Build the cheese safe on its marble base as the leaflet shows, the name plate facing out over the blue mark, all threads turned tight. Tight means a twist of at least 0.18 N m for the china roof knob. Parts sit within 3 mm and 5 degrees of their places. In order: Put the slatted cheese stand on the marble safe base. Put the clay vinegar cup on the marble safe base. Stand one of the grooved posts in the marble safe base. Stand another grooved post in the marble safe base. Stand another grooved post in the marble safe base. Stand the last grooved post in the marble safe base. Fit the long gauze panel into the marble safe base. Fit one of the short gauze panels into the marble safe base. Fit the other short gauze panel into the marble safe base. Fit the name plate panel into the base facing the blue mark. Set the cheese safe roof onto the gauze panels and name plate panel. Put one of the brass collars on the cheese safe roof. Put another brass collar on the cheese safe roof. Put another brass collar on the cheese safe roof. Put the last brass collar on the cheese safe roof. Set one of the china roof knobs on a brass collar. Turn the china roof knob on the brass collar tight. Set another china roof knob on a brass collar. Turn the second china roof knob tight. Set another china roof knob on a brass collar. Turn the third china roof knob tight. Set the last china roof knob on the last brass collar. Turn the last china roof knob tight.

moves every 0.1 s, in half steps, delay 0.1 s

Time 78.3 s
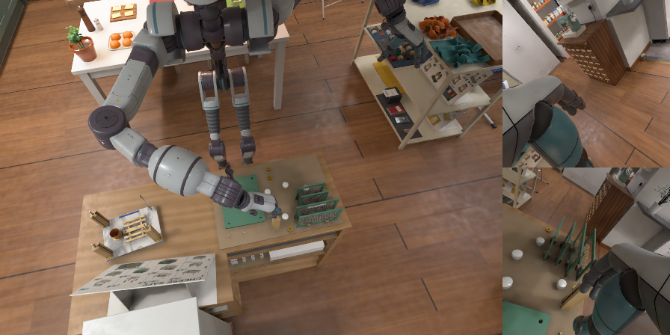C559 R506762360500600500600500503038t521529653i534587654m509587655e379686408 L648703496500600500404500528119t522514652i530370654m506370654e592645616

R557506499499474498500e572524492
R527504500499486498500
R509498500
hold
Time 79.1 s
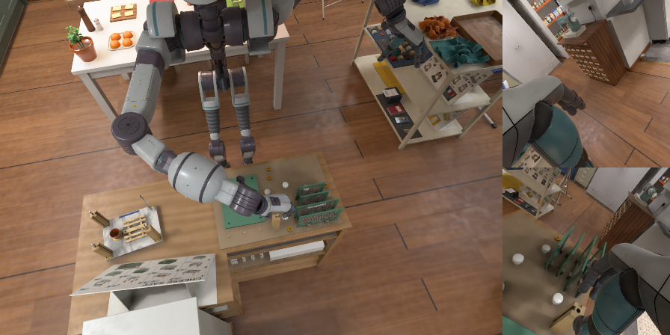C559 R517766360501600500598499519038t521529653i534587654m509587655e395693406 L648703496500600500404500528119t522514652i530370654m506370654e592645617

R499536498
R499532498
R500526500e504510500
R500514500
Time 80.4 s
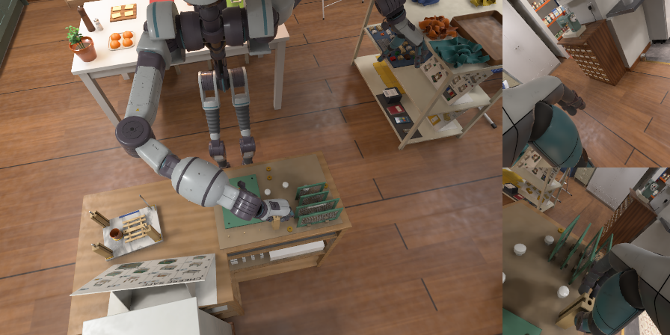C559 R517774360500600499598500519025t522536653i534582654m509581654e396698406 L648703496500600500404500528119t522514652i530370654m506370654e592645616

Ri500501500
Rt500506499i499499500m500498499
Rt501512497i499497499m500495498
Rt501515496i499493498m500493497
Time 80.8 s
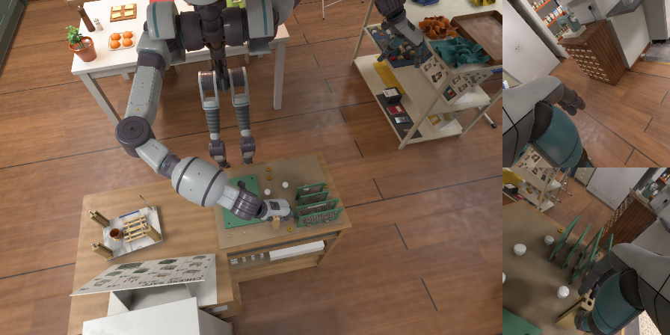C559 R517774360500600499598500519024t522536653i534581655m509580655e396698406 L648703496500600500404500528119t522514652i530370654m506370654e592645616

Rt501513496
Ri499493498m499492497
Rm499492498
hold
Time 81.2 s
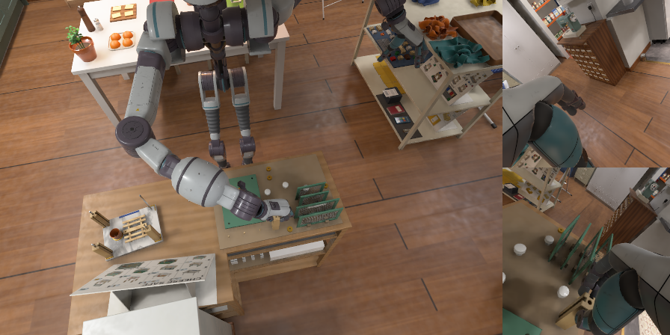C559 R517774360500600499598500519021t522538653i533580654m509579654e396698406 L648703496500600500404500528119t522514652i530370654m506370654e592645616

R500494500
R500472500
R494448501500502500500
R471428505500518500500e451442499
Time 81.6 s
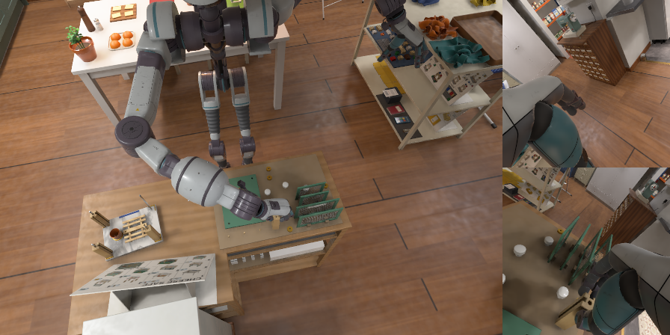C559 R517772360501600499598500519021t522538653i533580654m509578654e396697406 L648703496500600500404500528119t522514652i530370654m506370654e592645616

R443426510500534500500e414422506
R416438514500550500500e388414516
R400464517502560499500e382416526
R398476518501562497500e390416533
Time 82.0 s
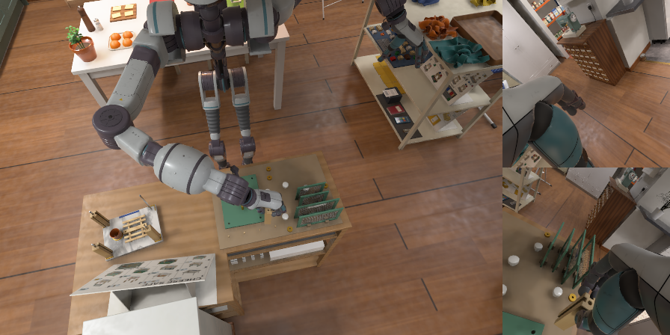C559 R506758362500600498600500496021t522538653i533580654m509578655e380682408 L648703496500600500404500528119t522514652i530370654m506370654e592645617

R401476517502560499500
R404476518502560499500e406450541
R400476517502562499500
R395476517503564501500
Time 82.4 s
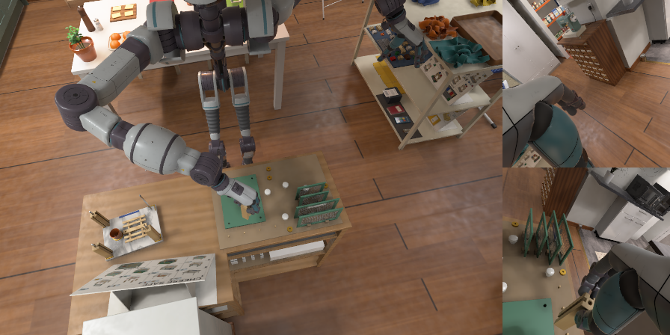C559 R485753365500600499588499453021t522538653i533580654m509578655e358667416 L648703496500600500404500528119t522514652i530370654m506370654e592645617

R389472518501568502500
R385472520501572502500e420492550
R381472520501576502500e430488549
R380470518501576502500t500513496e439486547
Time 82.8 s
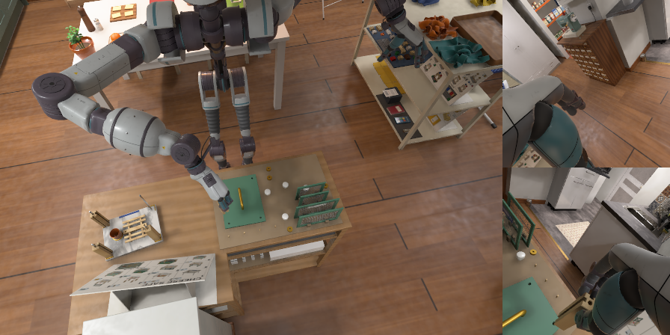C559 R461747370501600500555499416021t522538653i533580654m509578655e339665426 L647703496500600500404500528119t522514652i530370654m506370654e592645617

R381472520501574502500e447486546
R381474520504574503500e453492541
R380470518502576504500e458490538
R377478522504576505500e464492535
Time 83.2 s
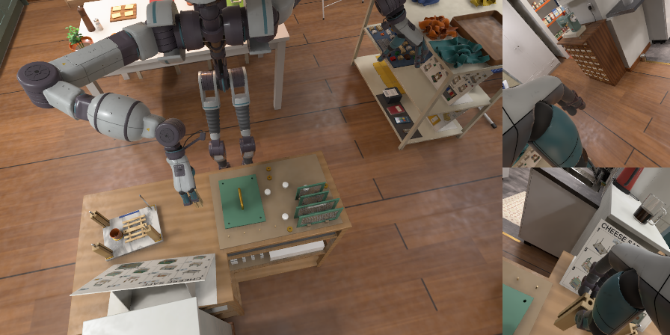C559 R436741374502600499503499400021t522538653i533580654m509578655e326662437 L648703496500600500404500528119t522514652i530370654m506370654e592645617

R380466518502576504500e468486535
R379474521504576505500e473492531
R379472521504574505500e474492533
R378474519504574505500e472494534
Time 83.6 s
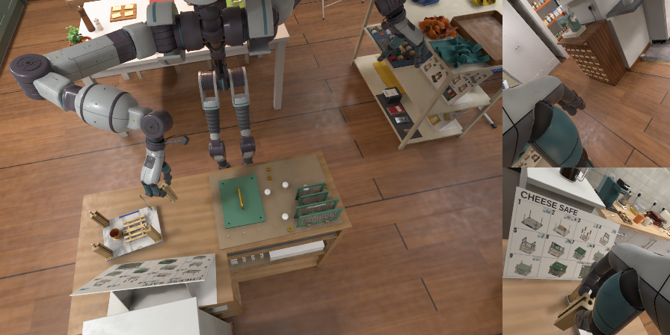C559 R410735378502600499450501414021t522538653i533580654m509578655e317662446 L648703496500600500404500528119t522514652i530370654m506370654e592645616

R386474517503570505500
R396492519504564505500
R423496511504550505500
R450510506504532505500
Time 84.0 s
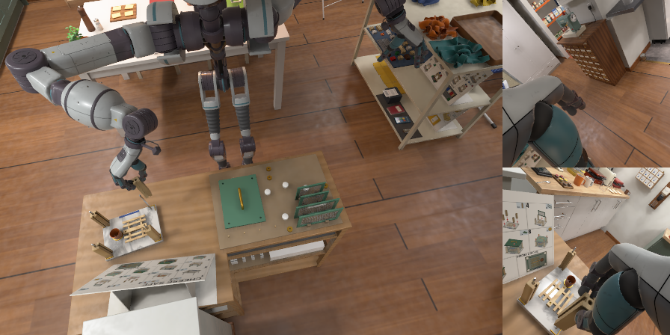C559 R386731382502600499414501449021t522538653i533580654m509579655e310662455 L647703496500600500404500528119t522514652i530370654m506370654e592645616

R478512504504516503500
hold
R500500500
hold
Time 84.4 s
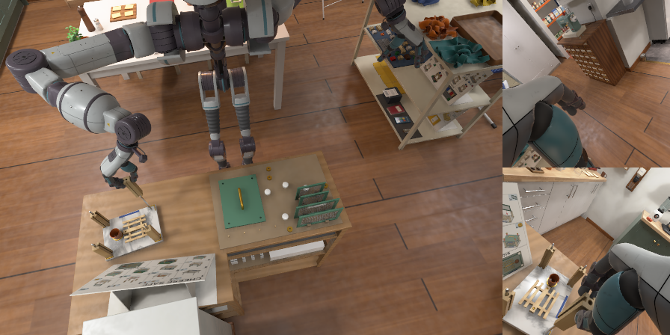C559 R379732383501600500407501463021t522538653i533580654m509579655e309664456 L647703496500600500404500528119t522514652i530370654m506370654e592645616

R500500500501500502500t499513497i500494499
R500504500502500504500
R501510497503498505500e510494489
R501512497503498505500e505492493
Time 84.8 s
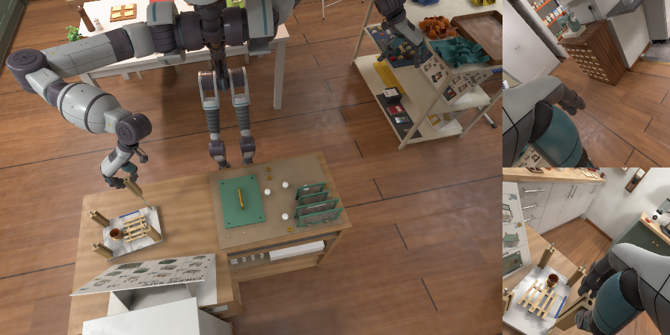C559 R379732383499600501407500463021t521537653i534579654m509579655e309664455 L647703496500600500404500528119t522514652i530370654m506370654e592645616

R502510499 Le501504502
R500510500e501504497
R499516503e501504497
R499500498
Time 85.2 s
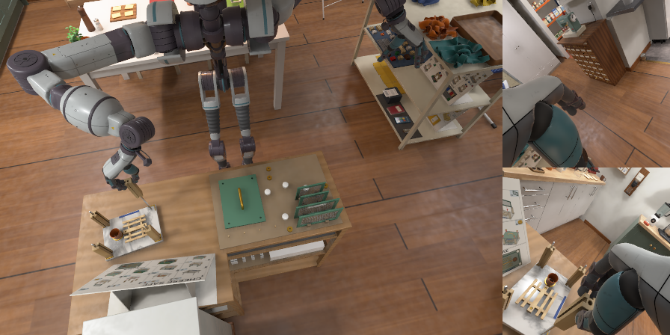C559 R379736383497600503408498462021t521537653i534579655m509579655e311664453 L648704496500600500404500528119t522514652i530370654m506370654e592646616

hold
hold
hold
R500524500
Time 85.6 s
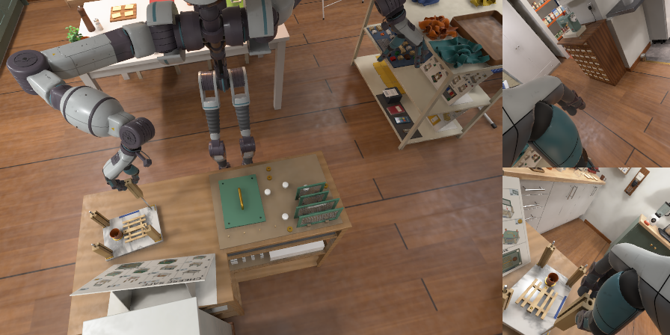C559 R379736383497600502407498462021t521537653i534579655m509579655e311664453 L647703496500600500404500528119t522514652i530370654m506370654e592646617

R500550500t501513496m499492496
R498568501
R500570500e503520492
R500574500e507520488
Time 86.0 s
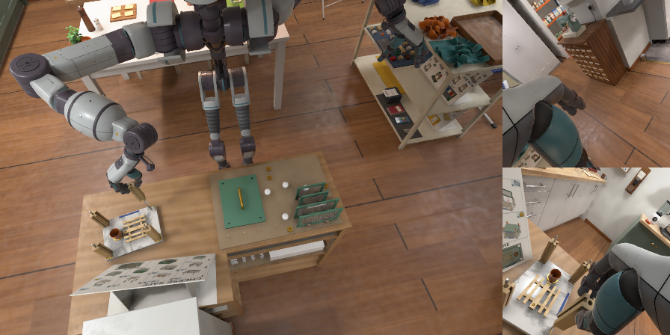C559 R379744383497600502407498462021t521537653i534579655m508579654e311667452 L648703496500600500404500528119t522514652i530370654m506370654e592646617

R500574500e506522488
R499576503e506530488
R500568500e507524488
R498558501e506520490
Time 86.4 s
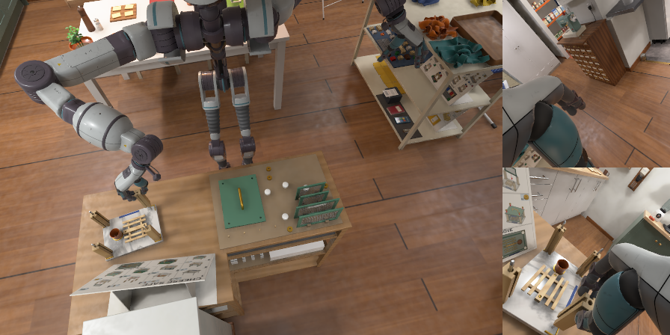C559 R379760383497600502407498462021t521537653i534579655m508578654e313672449 L648703496500600500404500528119t522514652i530370654m506370654e592645617

R498542501e504516494
R500528500e501512497
R499524503e501510497
R500510500
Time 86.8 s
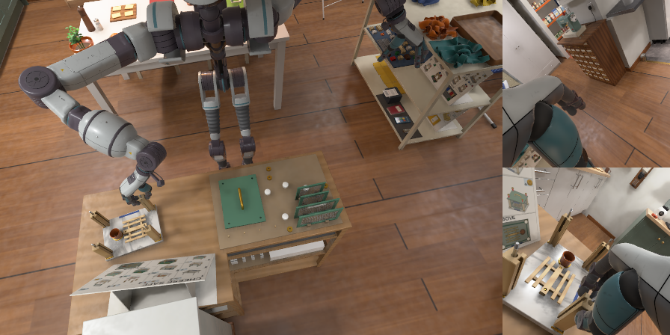C559 R379770383497600502407498462021t521537653i534579655m508578654e314676447 L648703496500600500404500528119t522514652i530370654m506370654e592646616

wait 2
R498502501t501510498i499496499m500495498
Rt500503499i500499499m500498499
Rt500499500i500501500m500501500
R500498500
R500476500i500501500m500501500
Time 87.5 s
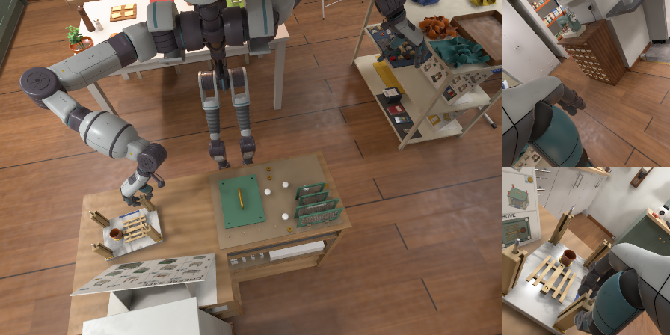C559 R379772383497600502407498462023t522535653i534580654m508579654e314677447 L648703496500600500404500528119t522514652i530370654m506370654e592646617

R500446500t500499500i500501500m500501500
R504414500t500497500i500503500m500503500e491466513
R517400498500496500500t500493500i500506500m500506500e497458508
R559430494500488500500t500495500m500506500e525466474
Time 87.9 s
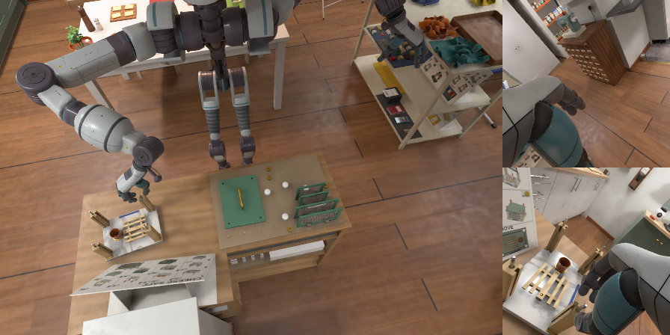C559 R379759383497600502408498462028t521533653i534582654m508582654e313673449 L647703496500600500404500528119t522514652i530370654m506370654e592646616

R603472488502478499500e554478443
R628502485502472499500e574494424
R633502480500472500500e581490425
R629516486502472499500e589498426
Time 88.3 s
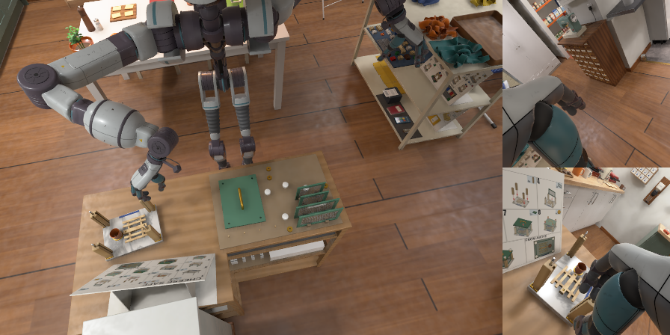C559 R401752381497600502415498447036t521529653i534587654m508587654e322667440 L648703496500600500404500528119t522514652i530370654m506370654e592645617

R631506486501472497500m501501500e589494432
R629512491501472497500e588502438
R629508486499472498500e590502443
R630508484499472498500e588502448
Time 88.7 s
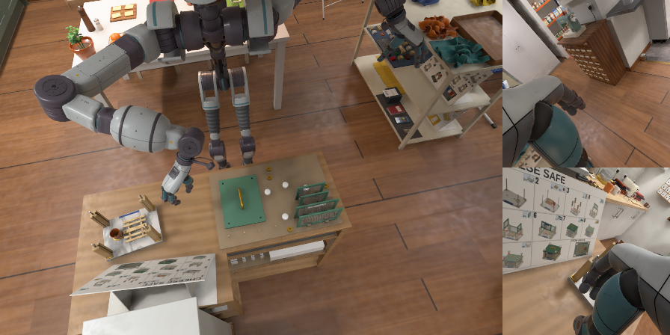C559 R429754378497600502428499431037t521529653i534587654m509587654e341667425 L647703496500600500404500528119t522514652i530370654m506370654e592645616

R631510486501472497500e593504453
R629510486501472497500e591508458
R629508486498472496500e594504464
R627512487498472496500e593506468
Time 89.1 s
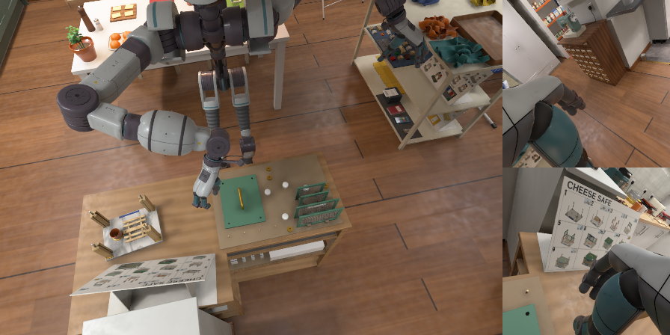C559 R456756375497600502443500418037t521529653i534587654m509587654e362668414 L648703496500600500404500528119t522514652i530370654m506370654e592645616

R629508486498470496500e592508473
R629510486501470497500e593510477
R630508484499472498500e598508482
R630510484498472496500e598512486
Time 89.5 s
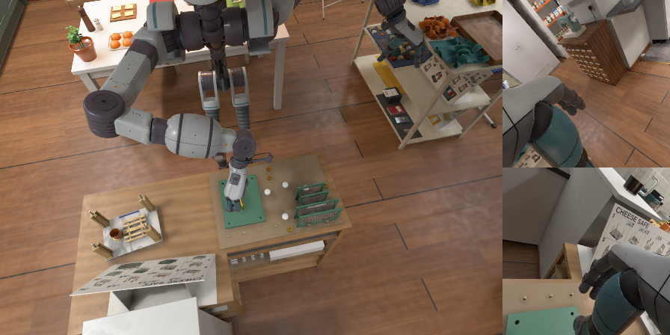C559 R484758372498600502462501407037t521529653i534587654m509587654e383669408 L647703496500600500404500528119t522514652i530370654m506370654e592645616

R629510486498472496500e593514490
R627510487498472496500e590520494
R628508485498472496500e590518499
R627510483498472496500e595516503
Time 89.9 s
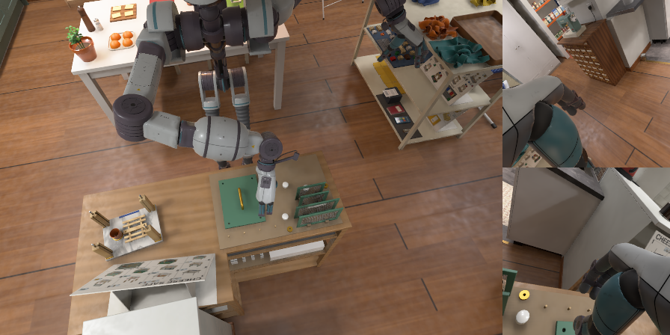C559 R512760369498600502482501402037t521529653i534587654m509587654e404672405 L648703496500600500404500528119t522514652i530370654m506370654e592645616

R628510485498472496500e595518508
R630508484498472496500e592524511
R628508485498472496500e588558513
R620510486498472496500e574592515
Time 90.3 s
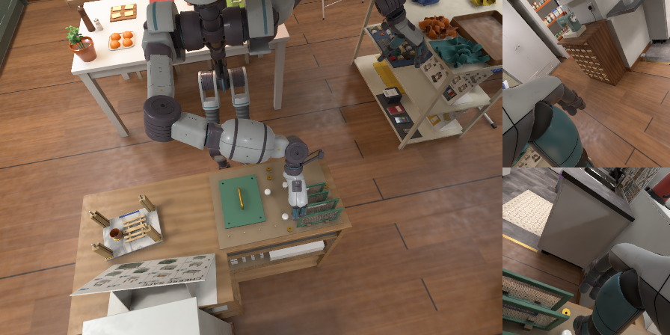C559 R540762366499600502502502400037t521529653i534587654m509587654e425676407 L648703496500600500404500528119t522514652i530370654m506370654e592645616

R607510486496476497500e566602521
R579508489496482497500e552582521
R554508492496488497500e537556517
R526504494e516530510
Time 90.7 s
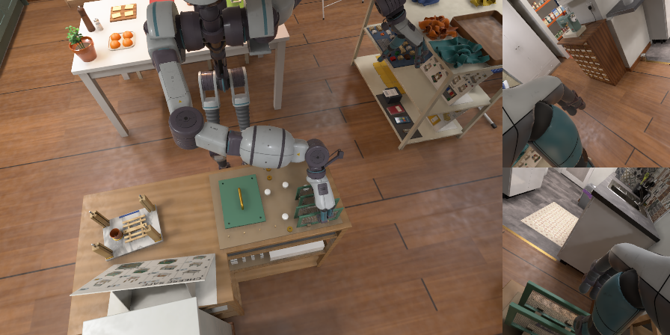C559 R560763364499600501518502402037t521529653i534587654m509588654e441694411 L648703496500600500404500528119t522514652i530370654m506370654e592645617

R507502497499498498500
hold
R496500497499500498500
hold
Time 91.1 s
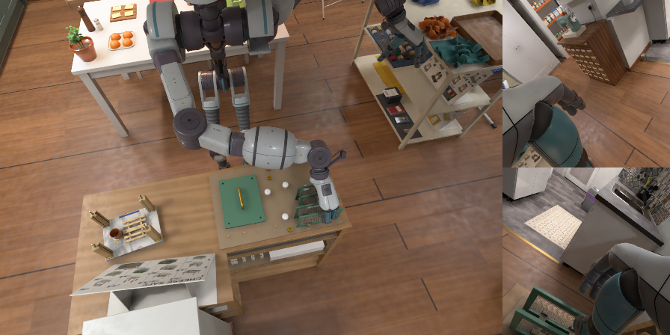C559 R562764363499600501520501402037t521529653i534587654m509588654e444697412 L647703496500600500404500528119t522514652i530370654m506370654e592645617

R499504498t500501500i500499500m500499500
R500518500t500504500i500495500m500495500
R498534501t500508500i500492500m500492500
R498544501t500510500i500490500m500490500
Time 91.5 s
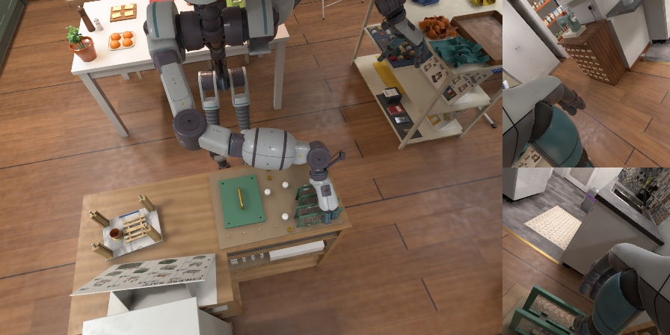C559 R562766363500600501520501402032t521531653i534584654m509585654e443698412 L648703496500600500404500528119t522514652i530370654m506370654e592645617

R500546500497500499500t500501500i500499500m499500500e501536506
R500538500t500504499i499498499m499498499e499540507
R501528502500500500500t500500501i500498500m500498500e500536509
R500512500t500502500i500496500
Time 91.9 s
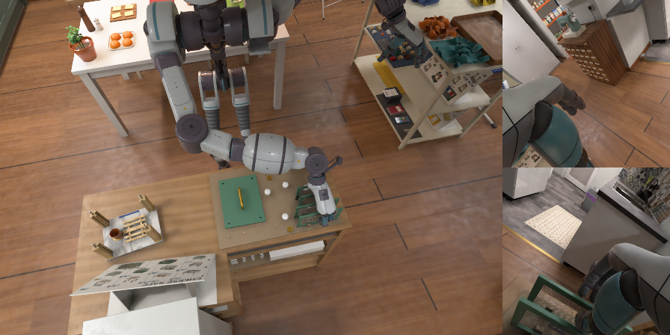C559 R562775363500600500520500402021t521538653i533578654m509580654e443706414 L648703496500600500404500528119t522514652i530370654m506370654e592646617

Rt500503501m500497501
Rt500503499i500499500m500499500
Rt500506498i500498499m500498499
Rt499500500i500501500m500499500
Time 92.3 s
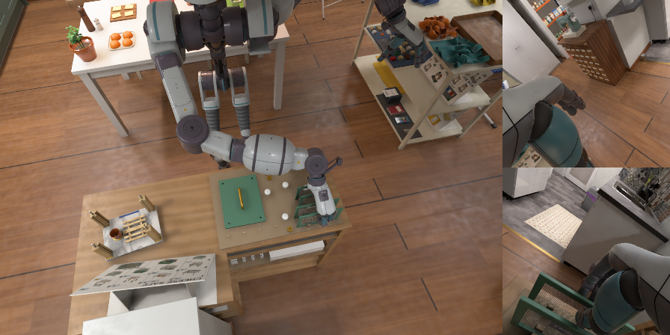C559 R562775363500600500520500402014t522541653i534575654m509576654e443708414 L648703496500600500404500528119t522514652i530370654m506370654e592645617

Rt499502501i498498500m499497500
Rt500502501i498498500m499496499
Rt500504500m499495498
Rt501506499i499497500m499495498
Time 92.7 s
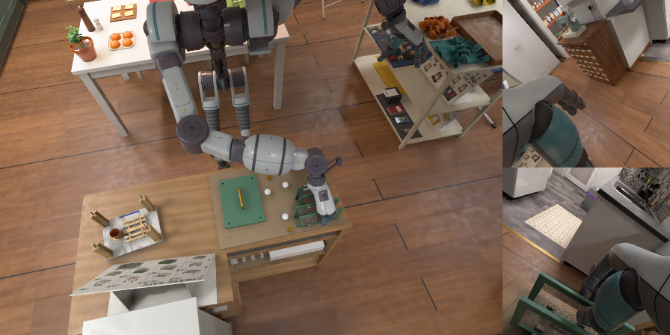C559 R562775363500600500520500402008t521544653i532573654m508572653e443708414 L648703496500600500404500528119t522514652i530370654m506370654e592645617

Rt501506499i499497500m499496499
Rt501506499i499497499m499496499
Rt501506499i499495499m499496499
Rt501507498i499495498m499495497
Rt501509497m499495497
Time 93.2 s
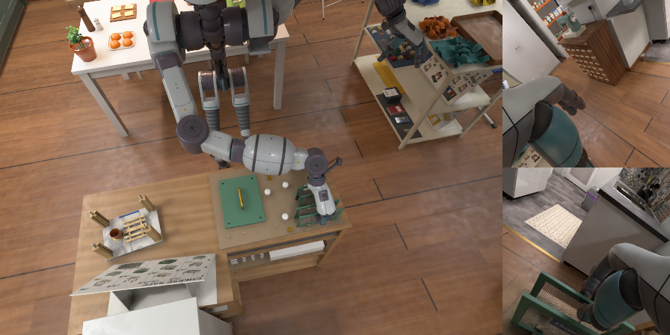C559 R562775363500600500520500402002t521547653i531570654m507569653e443708414 L648703496500600500404500528119t522514652i530370654m506370654e592645617

Ri499494498m500495497
Rt501510497i499495498
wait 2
R500476500
R497448499
R479420497
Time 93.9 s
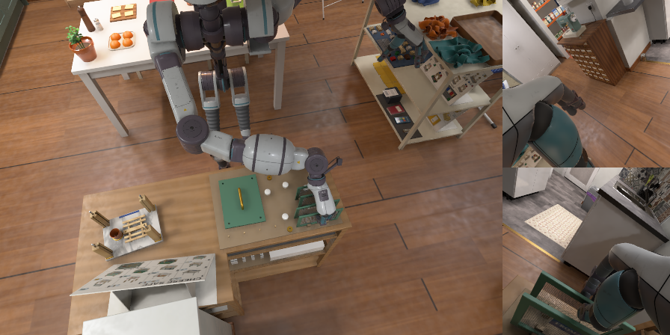C559 R562774363500600500520500402001t521547653i529569653m506569652e443707414 L648703496500600500404500528119t522514652i530370654m506370654e592645617

R454414496e448456474
R422420491500498500500e416456469
R396434488e393466472
R382440486503498501500e381470475
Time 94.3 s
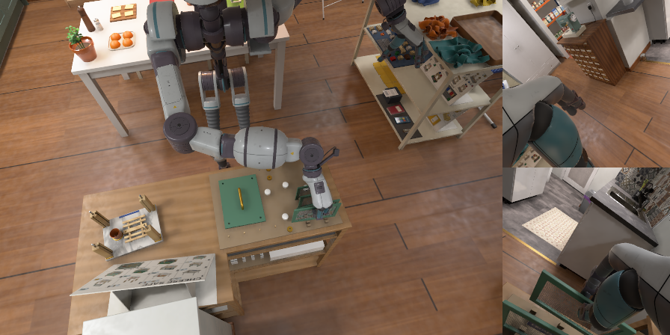C559 R553757362500600499521499402001t521547653i529570653m506568652e433699409 L648703496500600500404500528119t522514652i530370654m506370654e592646617

R380444487503496501500e380472482
R380448487e379476489
R379454485503498501500e381476498
R376470487503496501500e380486505
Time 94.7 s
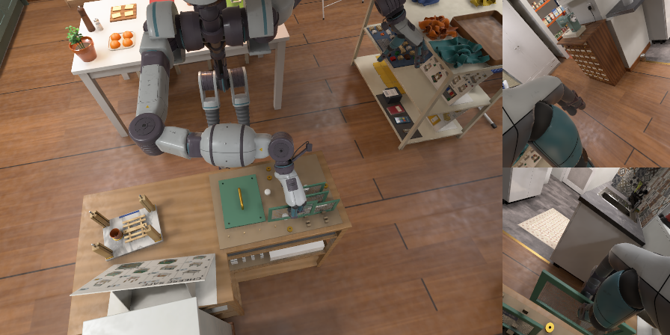C559 R528745359501600499523499403001t521547653i529570653m506568652e407693406 L647703496500600500404500528119t522514652i530370654m506370654e592646617

R371478487e376490511
R369488486501498502500e375494518
R368490484501498502500e379494525
R370490485503496501500e381494533
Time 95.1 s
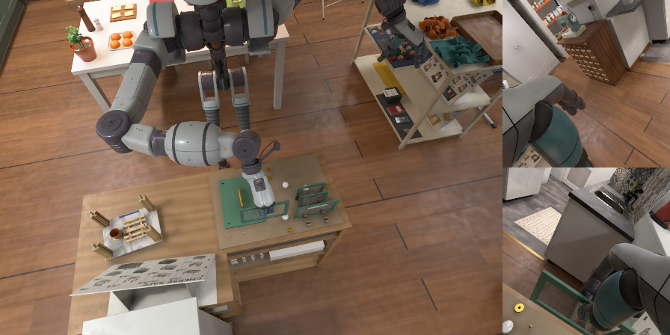C559 R502740357500600499525498403001t521547653i529570653m506568652e381691408 L647703496500600500404500528119t522514652i530370654m506370654e592646617

R371492487503496501500e383496539
R371492487e388494543
R370490485500498500500e391494550
R370488485500496500500e396492555
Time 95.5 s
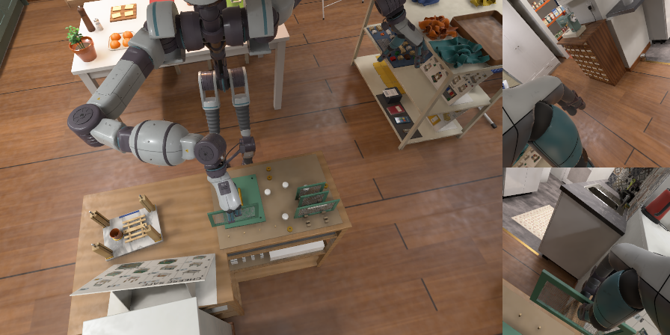C559 R474738354500600499527499404001t521547653i529570653m506568652e356690416 L648703496500600500404500528119t522514652i530370654m506370654e592646617

R370490485e402492559
R371492487502498499500e407494561
R373488486500498500500e410492566
R371490487500496500500e419494566
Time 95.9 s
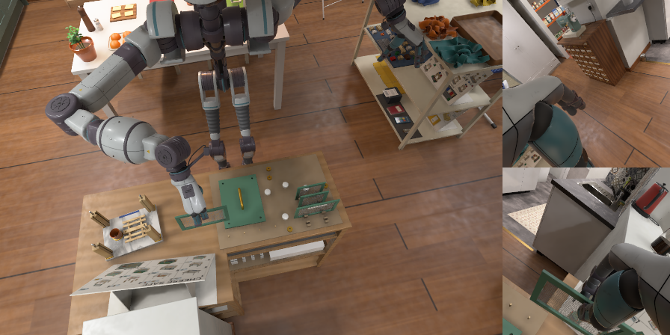C559 R447735351501600498529498404001t521547653i529570653m506568652e334688429 L648703496500600500404500528119t522514652i530370654m506370654e592645617

R373486486e424490568
R371490487502498499500e430492567
R371488487500498500500e436492569
R370490485500496500500e445494565
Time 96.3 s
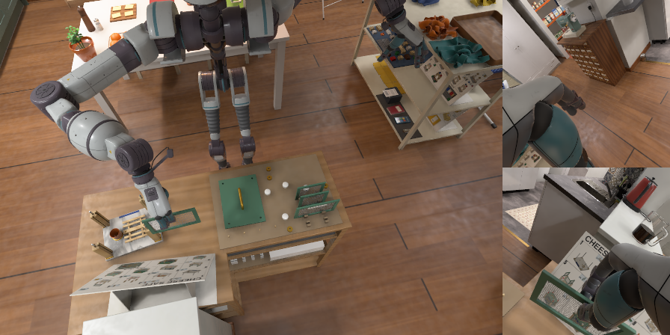C559 R419733348501600498531498405001t521547653i529570653m506568652e318687443 L647703496500600500404500528119t522514652i530370654m506370654e592646617

R370490485e452492561
R373496486500498500500e455496559
R373496486500498500500e461496557
R380498487e468496549
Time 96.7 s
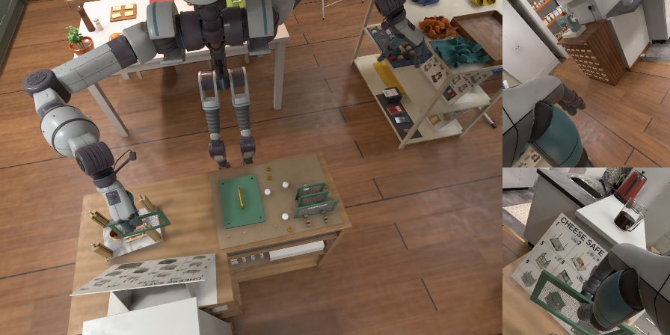C559 R392731345501600498534498406001t521547653i529570653m506568652e307685457 L648703496500600500404500528119t522514652i530370654m506370654e592646617

R394498487500498500500e475496541
R425508492
R453512494498498501500
R479512497
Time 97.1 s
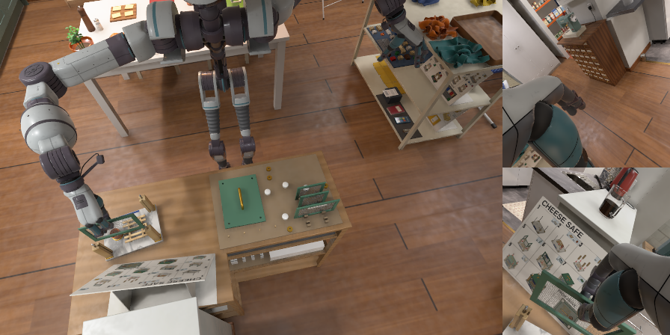C559 R369731342501600498535498406001t521547653i529570653m506568652e301685466 L647703496500600500404500528119t522514652i530370654m506370654e592645617

hold
hold
hold
R504518500504496505500
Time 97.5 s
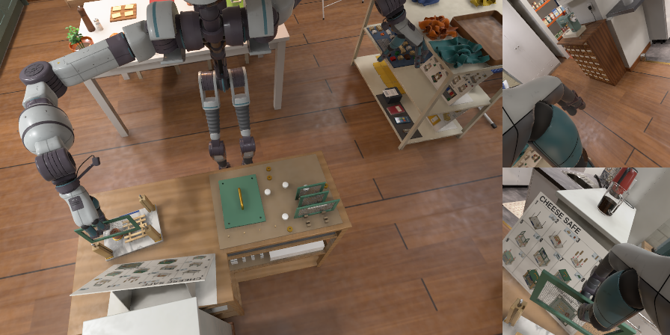C559 R367733342501600497536497407001t521547653i529570653m506568652e300685467 L648703496500600500404500528119t522514652i530370654m506370654e592645617

R506536499507492505500
R506540499507494505500
R504532498504496503500
R503522501501498502500
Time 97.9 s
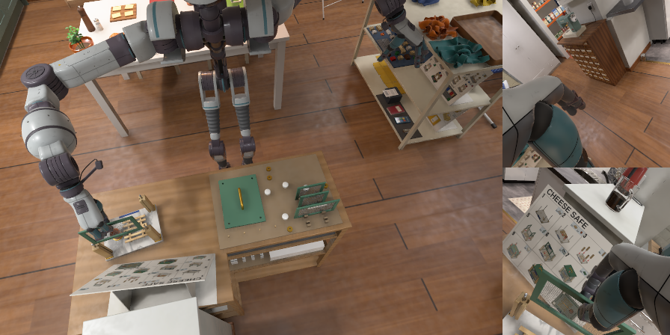C559 R368738342498600501539502408001t521547653i529570653m506568652e302687465 L648703496500600500404500528119t522514652i530370654m506370654e592645617

R501514502
R501508502
R503510501
R503512501
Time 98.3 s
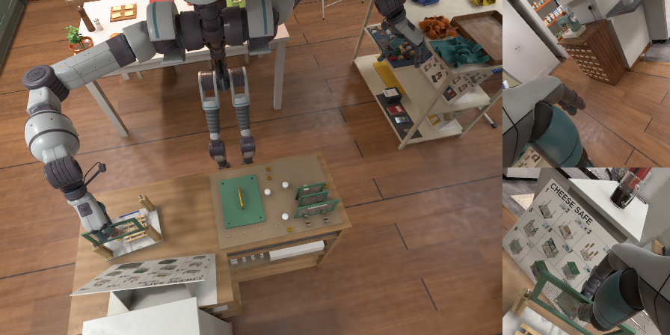C559 R368742342497600501540503408001t521547653i529570653m506568652e302688464 L647703496500600500404500528119t522514652i530370654m506370654e592645617

R502512499
R495508498502500495500
R489504496503500492500
R490502498501500493500
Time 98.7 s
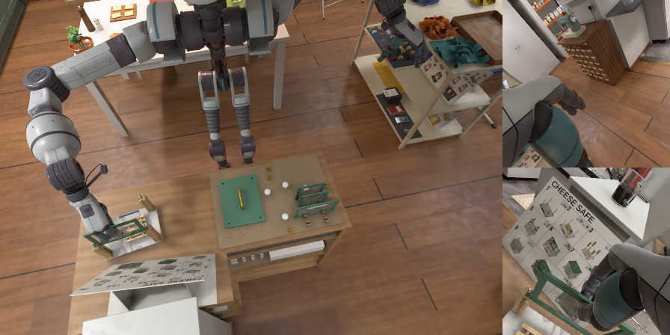C559 R368744342498600502540502408001t521547653i529570653m506568652e302689464 L648703496500600500404500528119t522514652i530370654m506370654e592645617

hold
hold
R502498499
hold
